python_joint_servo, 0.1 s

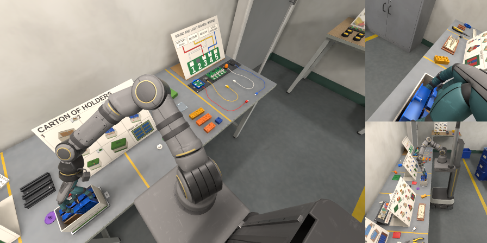R joints 14 56 64 107 -14 39 -38, 290 332 929, -39 -7 -92, -3 100 -6, 37, tips 14 5 104, 12 73 105, 5 36 57. Torso joints 590. Base. Head -40 55. Camera -5 113 1552, 44 -37 -82, -64 -77 0
arm.servo_j([0.244, 0.980, 1.122, 1.863, -0.244, 0.672, -0.666])
arm.gripper.move(0.037)
arm.move_thumb(0.014, 0.005, 0.104)
arm.move_index(0.012, 0.073, 0.105)
arm.move_middle(0.005, 0.036, 0.057)
torso.move(0.590)
base.move(0.000, 0.000, 0.000)
head.move(-0.698, 0.958)

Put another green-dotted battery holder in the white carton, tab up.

arm.servo_j([0.243, 0.992, 1.112, 1.870, -0.252, 0.652, -0.677])
arm.gripper.move(0.022)
arm.move_thumb(0.014, 0.010, 0.104)
arm.move_index(0.013, 0.068, 0.105)
